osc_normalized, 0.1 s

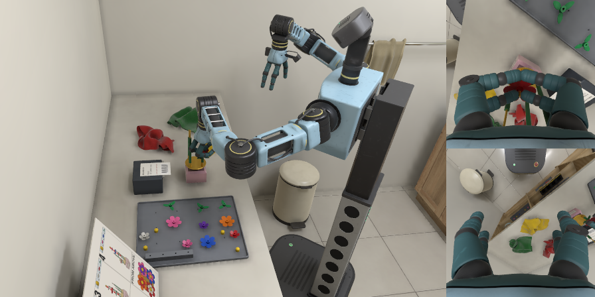R 344 -51 1189, 0 0 -100, 0 100 0, 112, tips 19 -66 131, 19 66 131, -19 66 131, -19 -66 131. L 439 293 975, 0 0 -100, 32 95 0, 0, tips 19 6 108, 19 -5 107, -19 -10 109, -19 8 108. Base. Camera -180 1256 1855, 40 -70 -59, -85 -53 6

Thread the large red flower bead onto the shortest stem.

[0.000, 0.000, 0.000, 0.000, 0.000, 0.000, -1.00, 0.000, 0.000, 0.000, 0.000, 0.000, 0.000, 0.000, 0.000, 0.000, 0.000, 0.000, 0.000, 0.003, -0.002, -0.015, 0.000, 0.000, 0.000, 1.00, 0.000, 0.000, 0.000, 0.000, 0.000, 0.000, 0.000, 0.000, 0.000, 0.000, 0.000, 0.000, 0.000, 0.000, 0.000]
